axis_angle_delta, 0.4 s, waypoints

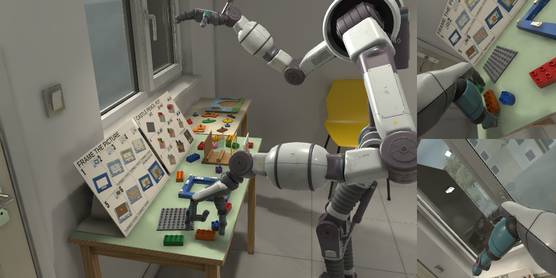R 822 -79 1348, 7 98 -21, 98 -3 19, 119, tips 21 -14 152, 30 130 154, 6 130 155. L 366 676 775, -6 34 -94, -96 -27 -4, 62, tips 21 -2 154, 21 -114 155, 8 -54 93. Camera -133 1556 1510, 44 -81 -38, -89 -46 -3

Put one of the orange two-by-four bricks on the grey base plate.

right position: 0.0 0.0 0.0; thumb: 0.0 0.0 0.0; middle: 0.0 0.0 0.0
left position: 0.0 0.1 -1.5; rotation: -0.95 0.13 0.28 0.2; gripper: 6.3; thumb: 0.0 0.0 0.0; index: 0.0 0.1 0.0; middle: 0.0 0.1 0.1
